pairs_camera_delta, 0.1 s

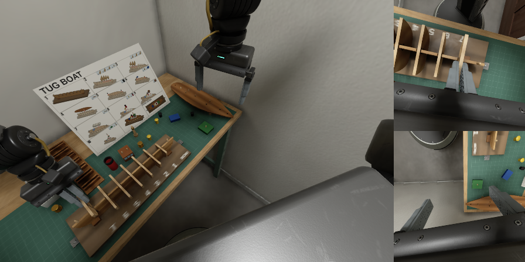R 62 -104 436, 1 61 79, -88 -37 29, 110. L -319 194 457, 34 77 54, -63 62 -48, 5. Base. Camera 598, 0 -61 -79

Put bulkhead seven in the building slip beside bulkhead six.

R: position x=+0 y=+0 z=+0 | L: position x=+0 y=+8 z=+10 grip=-5 | base forward=+0 left=+0 turn_left=+0.0
